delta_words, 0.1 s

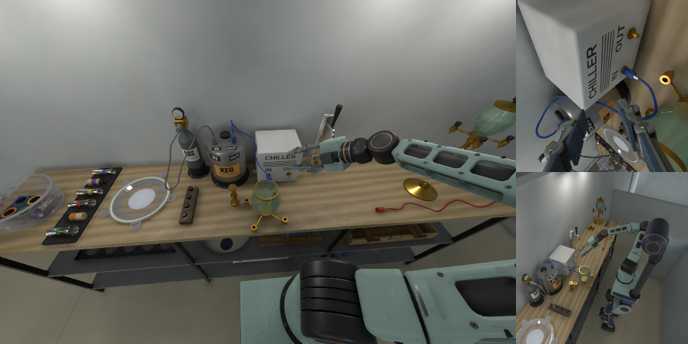R 142 447 482, -64 59 49, 29 77 -56, 45. Base. Head -5 47. Camera 685, 0 73 68, 100 0 0

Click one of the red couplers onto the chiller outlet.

R right 31 down 7 near 13 tipaway 5 ccw 7 tipright 4 B500500500
